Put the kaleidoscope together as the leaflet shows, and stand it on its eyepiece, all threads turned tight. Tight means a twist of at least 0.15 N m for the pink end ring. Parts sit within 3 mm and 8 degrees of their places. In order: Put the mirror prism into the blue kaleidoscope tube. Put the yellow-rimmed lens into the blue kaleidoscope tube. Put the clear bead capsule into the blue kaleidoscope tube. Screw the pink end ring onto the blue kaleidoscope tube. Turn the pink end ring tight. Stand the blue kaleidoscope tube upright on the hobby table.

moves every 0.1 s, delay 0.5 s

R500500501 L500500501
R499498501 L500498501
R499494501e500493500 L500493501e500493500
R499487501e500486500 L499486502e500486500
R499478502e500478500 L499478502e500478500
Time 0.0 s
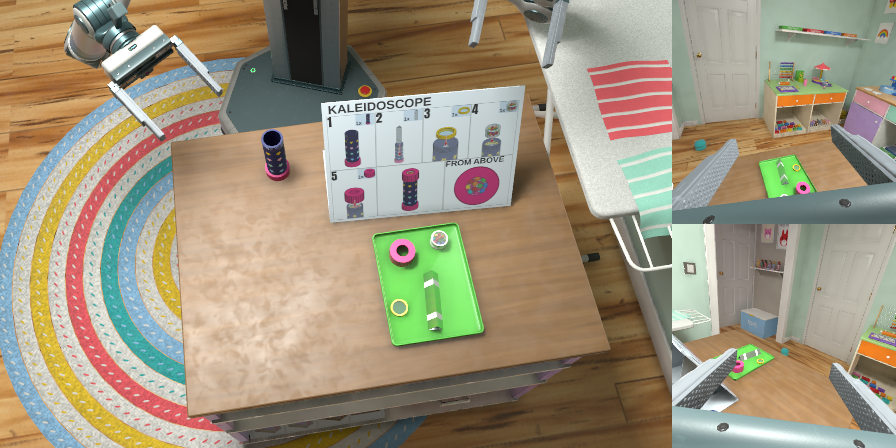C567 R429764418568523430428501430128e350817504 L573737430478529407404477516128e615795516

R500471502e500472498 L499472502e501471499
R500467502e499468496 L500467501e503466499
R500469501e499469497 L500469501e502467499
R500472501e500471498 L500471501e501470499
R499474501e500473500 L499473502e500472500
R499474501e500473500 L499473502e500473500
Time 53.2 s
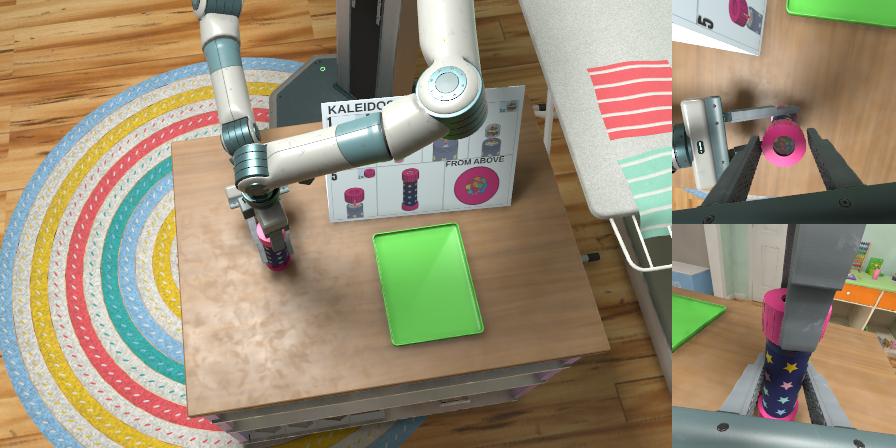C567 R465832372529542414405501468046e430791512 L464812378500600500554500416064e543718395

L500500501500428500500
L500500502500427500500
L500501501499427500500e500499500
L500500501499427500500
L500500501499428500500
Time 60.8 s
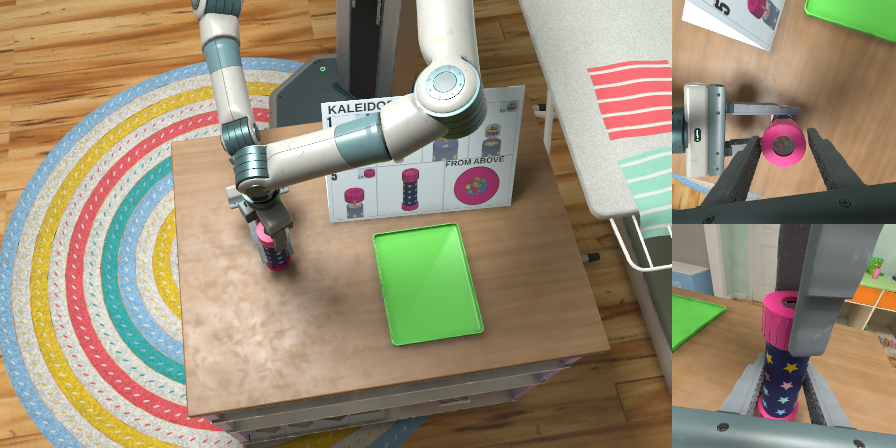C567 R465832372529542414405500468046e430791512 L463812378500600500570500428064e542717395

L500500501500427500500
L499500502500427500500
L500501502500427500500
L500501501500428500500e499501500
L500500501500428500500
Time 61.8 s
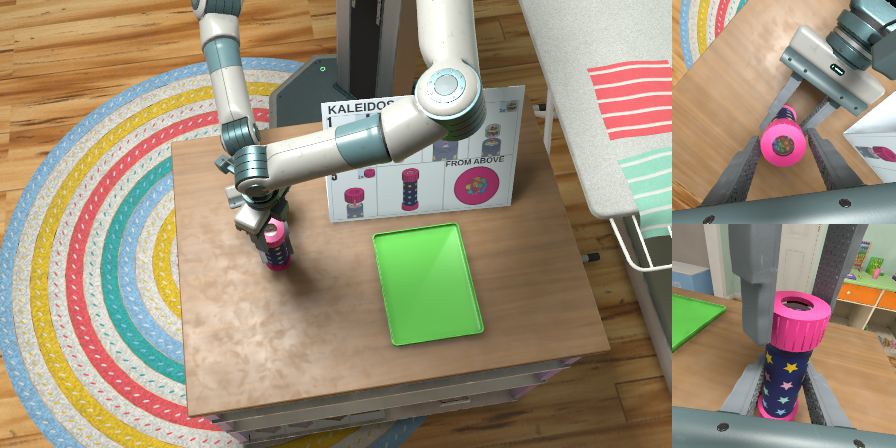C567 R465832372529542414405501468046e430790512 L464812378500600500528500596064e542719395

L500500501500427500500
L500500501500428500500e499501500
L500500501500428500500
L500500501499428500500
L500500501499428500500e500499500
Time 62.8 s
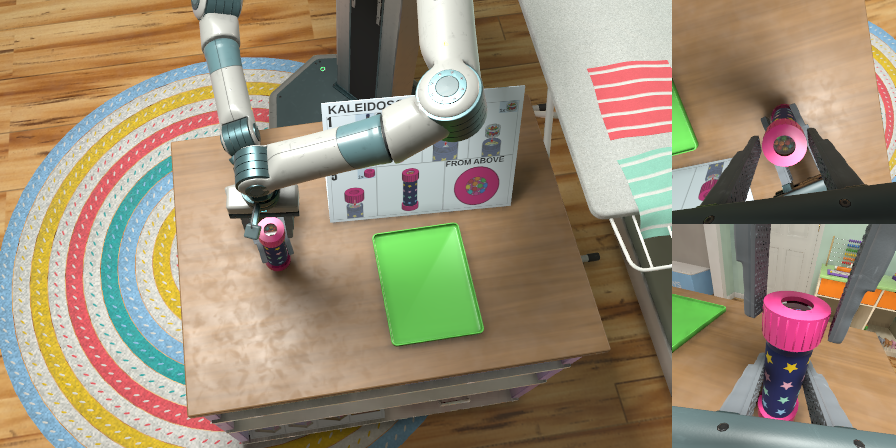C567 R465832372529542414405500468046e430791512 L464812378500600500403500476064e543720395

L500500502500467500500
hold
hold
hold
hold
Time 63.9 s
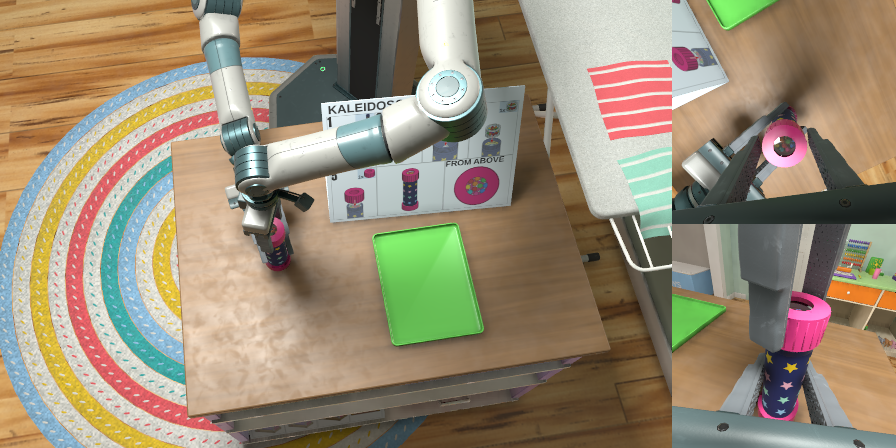C567 R465832372529542414405500468046e430790512 L464812378500600500480500402064e543720395

L500501502500573500500
L500501502500572500500e499499500
L500501502500572500500
L500501502500572500500
L500501502500573499500e499499500
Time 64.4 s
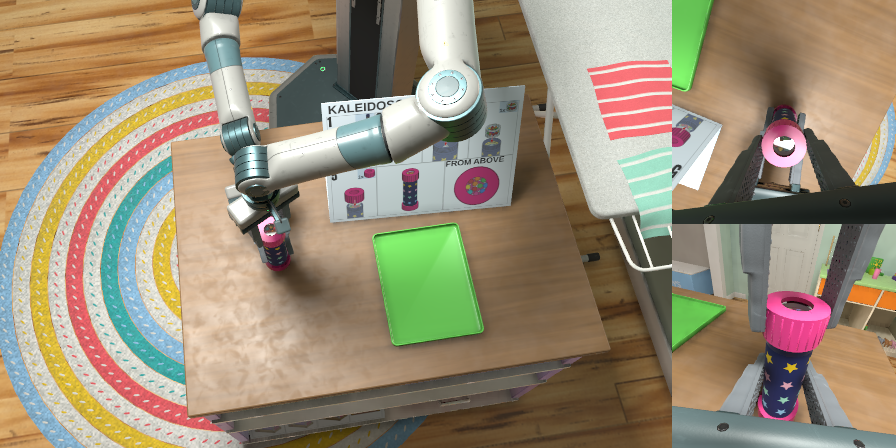C567 R465832372529542414405500468046e430790512 L463812378500600500406500467055e543719395

L501501501500573499500
L501501501500573499500
L501501501500572499500e499498500
L501501501500572499500
L501501501500572499500
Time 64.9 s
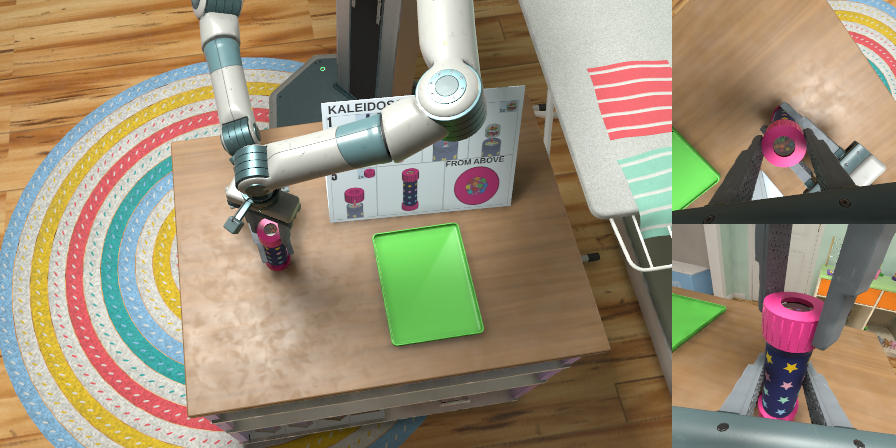C567 R465832372529542414405500468046e430790512 L463812378500600499417500556055e543719395

L501501501500573499500e498499500
L501501501500573499500
L501501501500572499500
L501501501500572499500e498498500
L501501501500572499500
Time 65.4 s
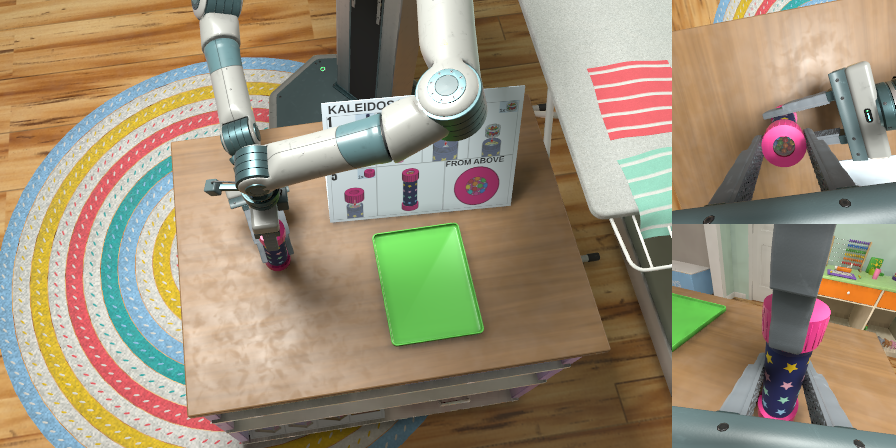C567 R465832372529543414405500468046e430790512 L463813378499600500508501600055e542719395

L501501501500573499500
L500501501500573499500
L500501500500573499500e498499500
L500501501499572499500
L500501501499572500500
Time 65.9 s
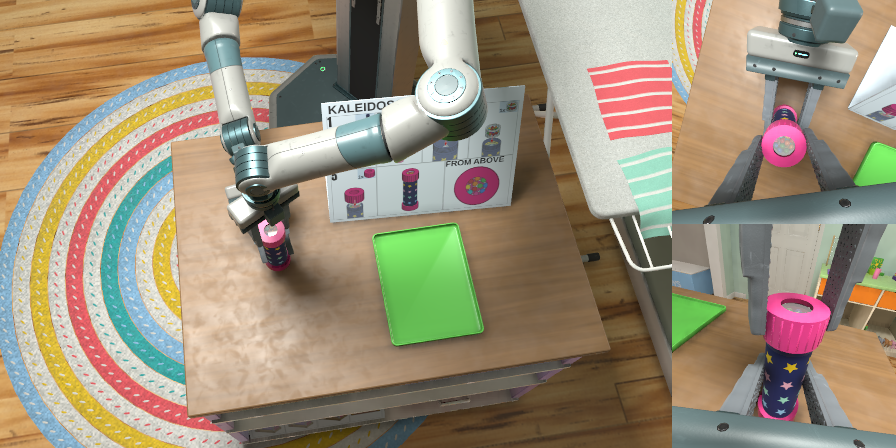C567 R465832372529543414405500468046e430790512 L463813378499600500590501543055e542718395

L500501501499572500500e499498500
L500501500500556500500
L500501501500533500500
hold
L500500501499504500500
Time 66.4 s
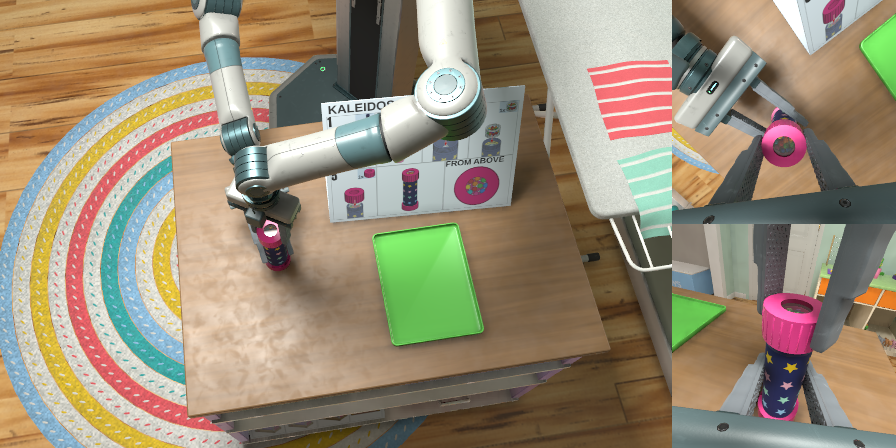C567 R465832372529543414405501468046e430791512 L463813378500600500582500443055e542718395

hold
hold
L500500501500476500510
L500500501500453500500
L500501501500434500500e499499500
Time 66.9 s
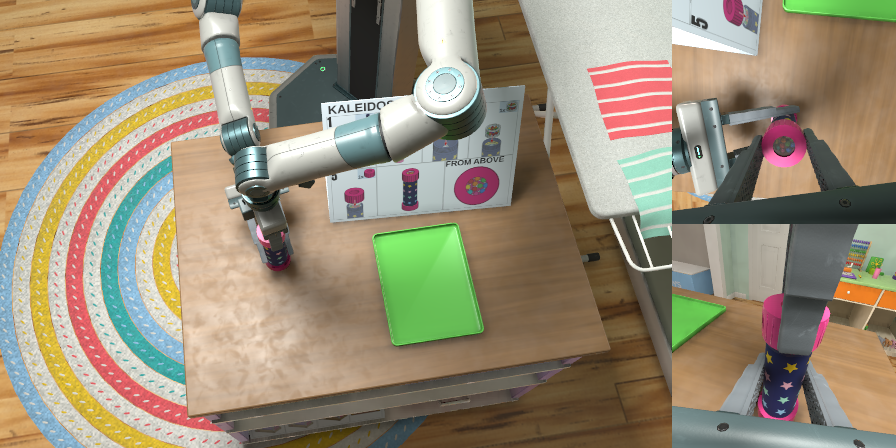C567 R465832372529543414405501468046e430790512 L463813378500600500536500407055e542718395

Re500503500 L500501501500429500500
L500500501500428500500
L500500501500427500500
L500499501500427500500e500499500
L500500502500427500500
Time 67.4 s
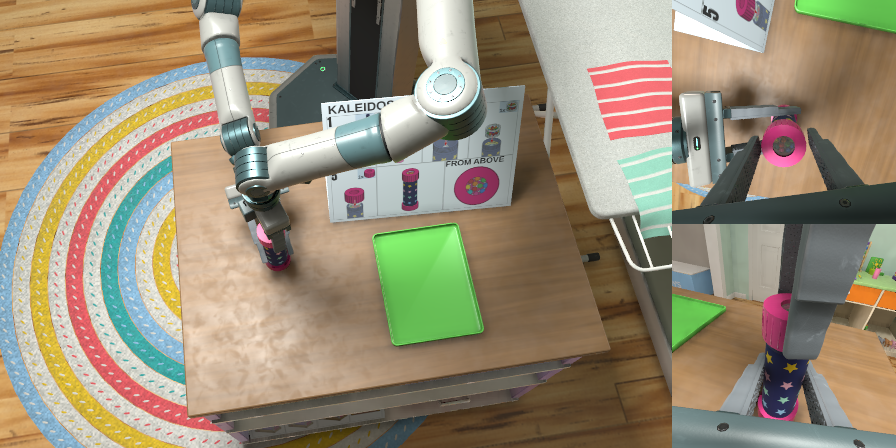C567 R465832372529543414405500468046e430790512 L463813378500600500562500422065e542718395

L499500502500427500500
L499500501500427500500
L500501501500427500500e499501500
L500501501500431500500
L500500501500451500500
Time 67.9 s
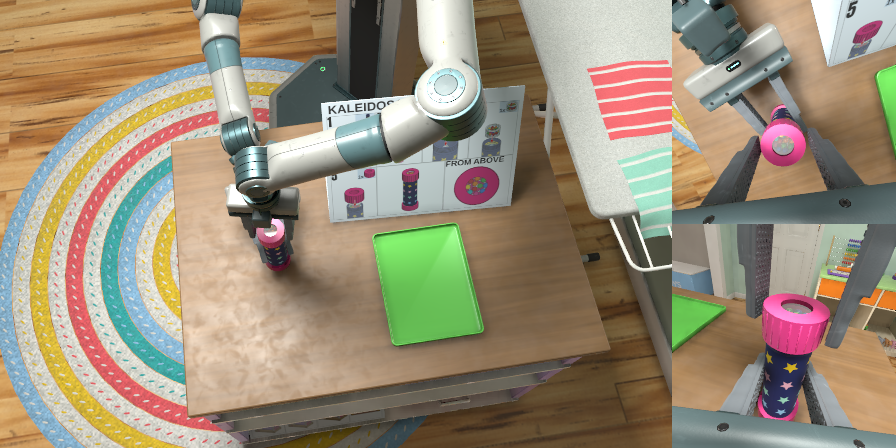C567 R465832372529542414405500468046e430791512 L464813378500600500599500514065e542718395

L500500501500473500500
hold
hold
hold
hold
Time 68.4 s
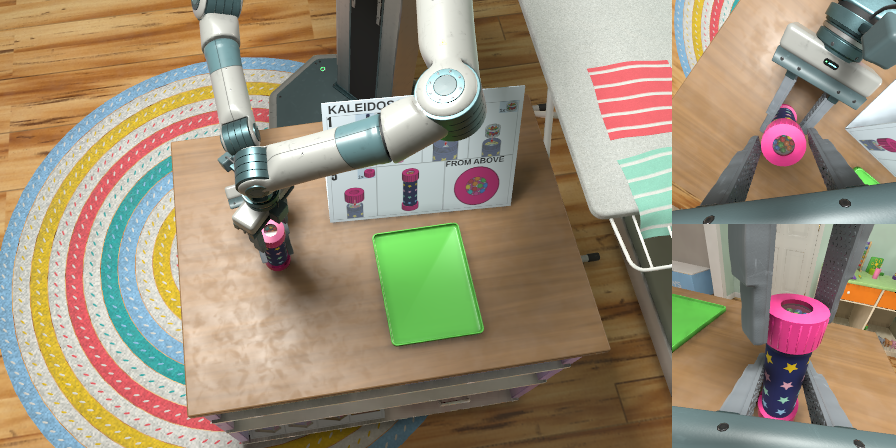C567 R465832372529542414405500468046e430791512 L463813378500600500538500592065e542719395

L500500502499500500493
hold
L500500501500500500493
hold
L500500501500500500493
hold
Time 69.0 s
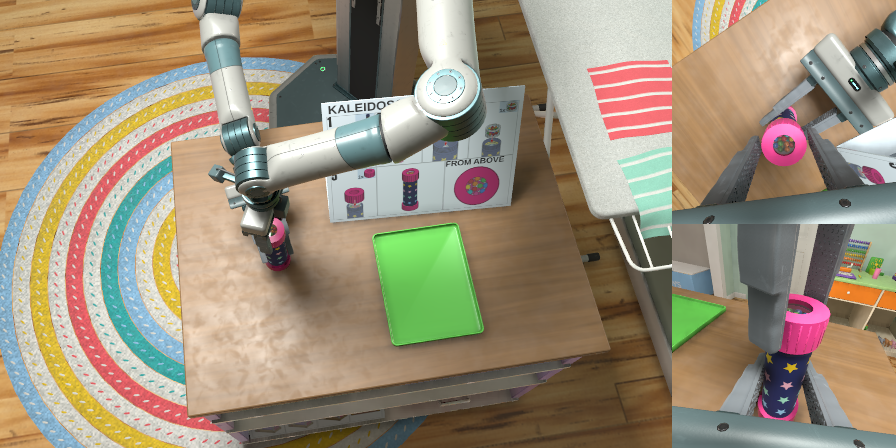C567 R465832372529542414405500468046e430791512 L463813378500600500524500597065e542719395

L500500502500513500493
L500500501500535500500
L500500501500556500500e499498500
L500501501500568500500
L500501501500572500500
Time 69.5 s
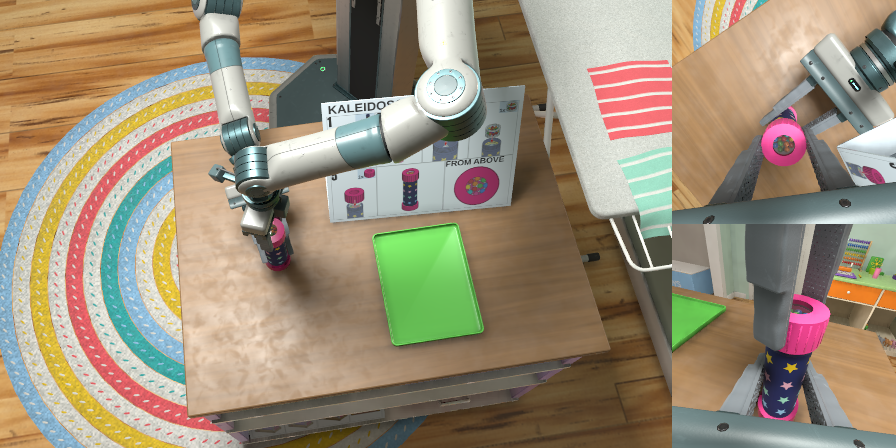C567 R465832372529543414405500468046e430791512 L463813378500600500524500597055e542719395

L500501502500573499500
L500500502500573499500e498499500
L500500502500573499500
L500500502500573499500
L500500501500573499500e498498500
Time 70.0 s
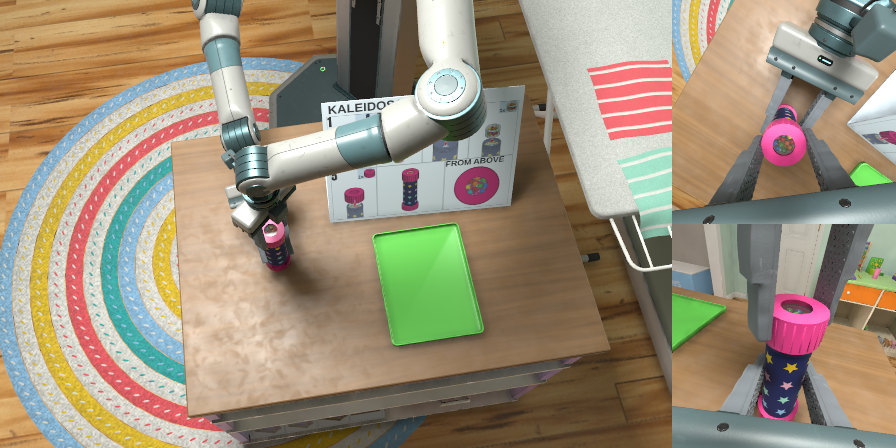C567 R465832372529543414405500468046e430790512 L463813378500600500576501565055e542719395

L501500501500573499500
L501500501500573499500
L501500501500560499500
R500501502 L501500501500539499500
L500500501
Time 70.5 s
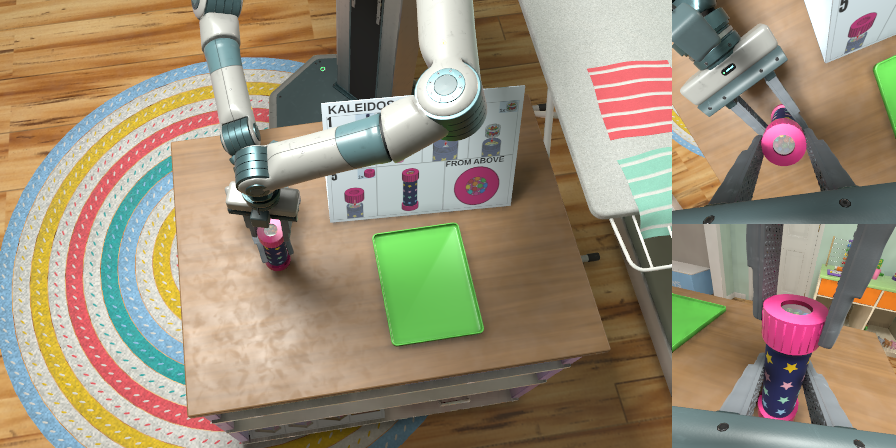C567 R465832372529542414405500468046e430790512 L463813378500600499594500466055e542719395

hold
hold
hold
R501501502500498500539 L500500501500502500530
hold
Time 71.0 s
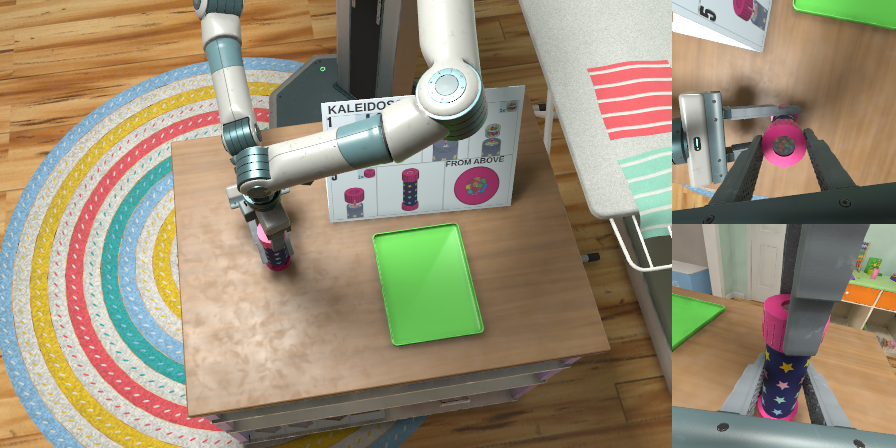C567 R465833372528542414405500470046e431791512 L463813378500600500538500408055e542719395

hold
hold
R500498503 L501498502
R498496508 L502489502
R495493515 L504478504499499501500
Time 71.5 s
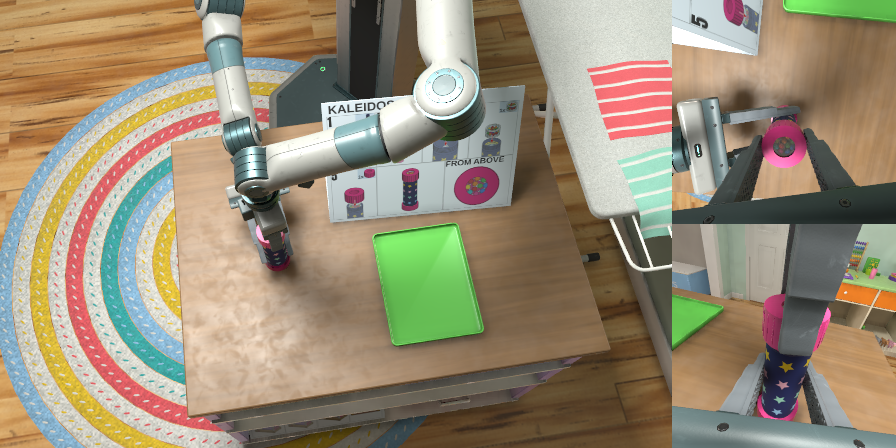C567 R465833372528543414405500469076e431790512 L463813378500600500537500407072e542719395

R491486530 L511466509495490504500e527479500
R487479543 L520459516492479508500
R483475553 L528463520488467512500
R482472556 L531470522486461515500e563500510
R484476549 L529477520487463515500e554506512
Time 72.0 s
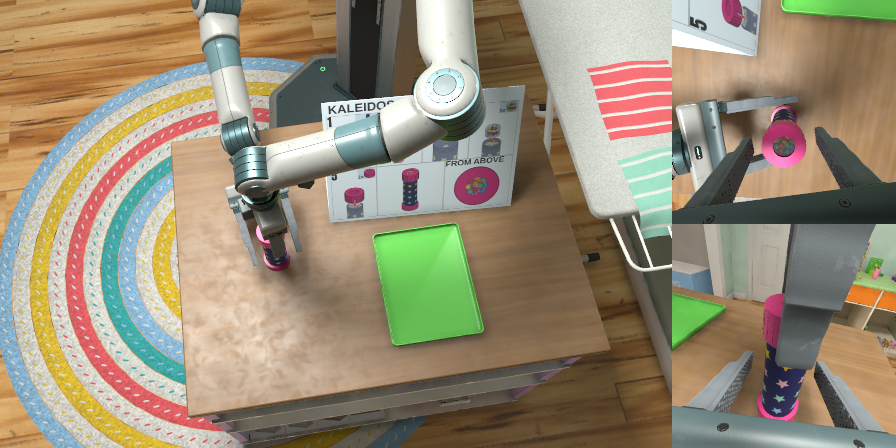C567 R465832373529542414405500468085e429792514 L464812378500600500536500407085e543717395

R488482539 L525481517489469512500e541506510
R492488523 L516486511493480508500e524503507
R496495512 Le510501503
hold
L501500501500499500500
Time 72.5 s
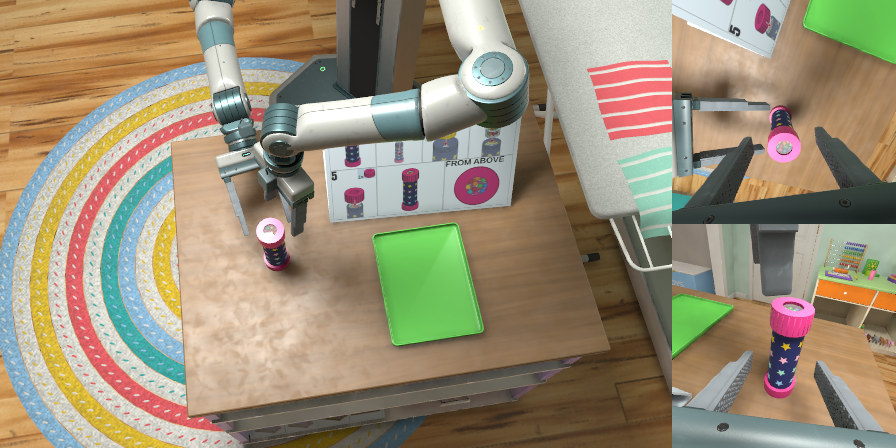C567 R459823391529543414405500468085e421804533 L473797384489598483568495426085e565713398

hold
hold
L500500502
hold
hold
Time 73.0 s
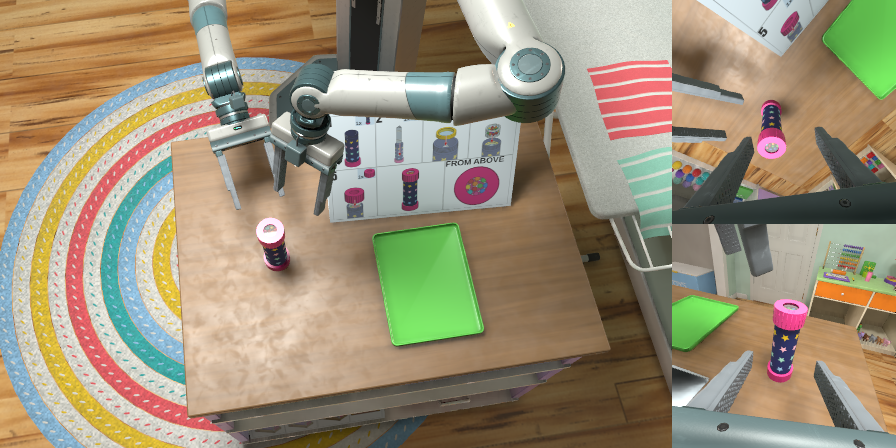C567 R456820399529542414405500468085e419805539 L478793387485595472583497444085e571713399

hold
hold
hold
hold
hold
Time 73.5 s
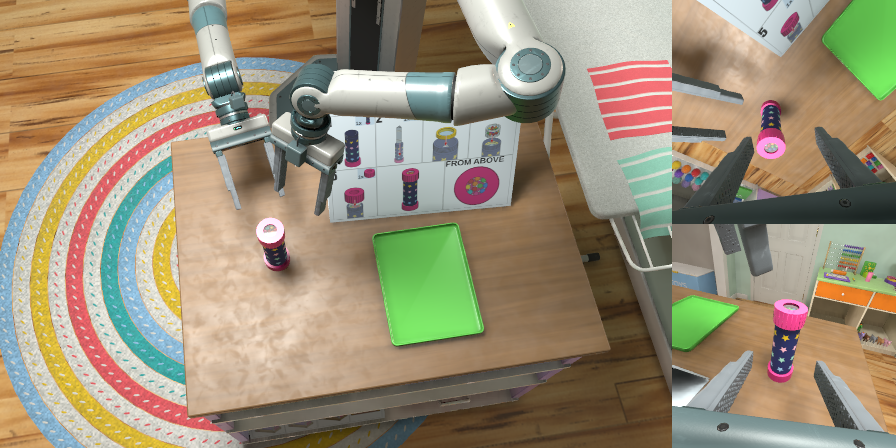C567 R456820399529542414405500468085e419805539 L478793387485595472583497444085e571713399

hold
hold
hold
hold
hold
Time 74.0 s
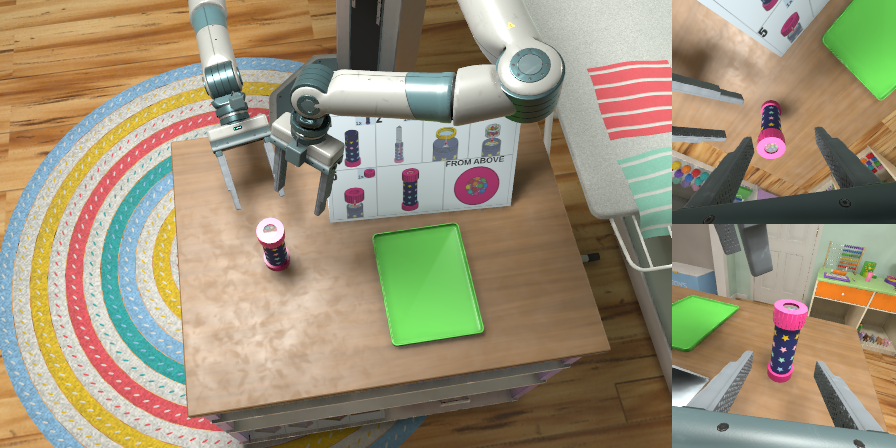C567 R456820399529542414405500468085e419805539 L478793388485595472583497444085e571713399

done
